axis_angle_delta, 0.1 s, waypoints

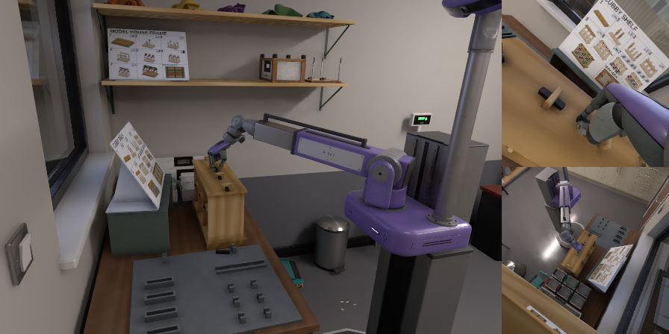R 559 -501 271, 0 0 -100, 100 1 0, 0, tips 15 39 121, 16 60 122, 7 32 70, -8 28 64, -17 31 57. Base. Camera 821 924 757, -27 -91 -31, -96 28 3

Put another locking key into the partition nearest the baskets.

position: 0.1 -1.4 -0.3; rotation: -0.80 -0.51 -0.30 1.7; thumb: 0.2 1.3 -0.5; index: 0.2 -1.3 -0.4; middle: 0.0 0.0 0.0; ring: 0.0 0.0 -0.1; little: 0.1 0.0 0.1
base: 0.0 -0.1 0.0
